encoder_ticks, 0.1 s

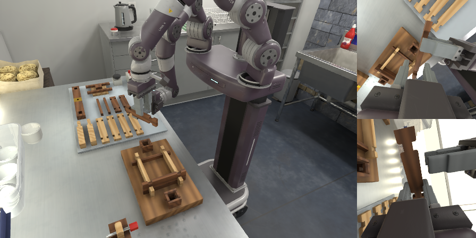R joints -25 44 62 87 1 -102 -91, 470 1 175, 91 41 -2, 1 2 100, 31. L joints -19 32 17 93 0 39 -44, 459 53 215, -1 1 -100, -89 -45 0, 36. Torso joints 793. Base. Camera 714 712 673, -43 -69 -58, -86 50 4
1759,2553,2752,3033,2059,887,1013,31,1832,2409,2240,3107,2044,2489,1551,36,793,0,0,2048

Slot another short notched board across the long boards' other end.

1756,2566,2751,3017,2051,876,1019,0,1825,2408,2239,3106,2050,2488,1536,36,793,0,0,2048
